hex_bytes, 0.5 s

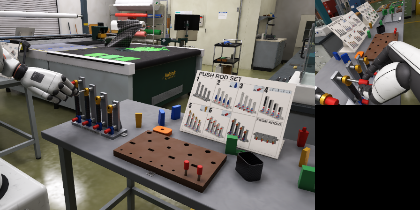R -345 296 968, 40 64 66, 86 -1 -52, 3, tips 22 47 176, 23 78 178, 10 64 89, -15 61 79, -31 60 72. Base. Camera 462, 1 33 94, 100 -2 0

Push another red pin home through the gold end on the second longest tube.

8D58178FE800800800FFF800800800800800800800800800800800800800800800800800800
